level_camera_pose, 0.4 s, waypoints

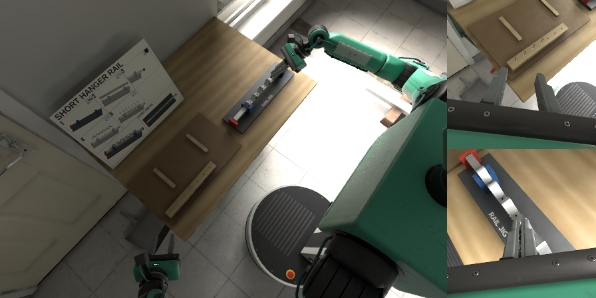R 216 898 666, -66 71 -26, -36 1 93, 1. L -173 808 13, -4 68 73, 100 0 5, 40. Base. Camera 1006, 0 94 35, 100 0 0
R554724416434571474464501593001 L457702253496568573600500505040 B500500500

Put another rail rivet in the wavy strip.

R553727419435572474464501593000
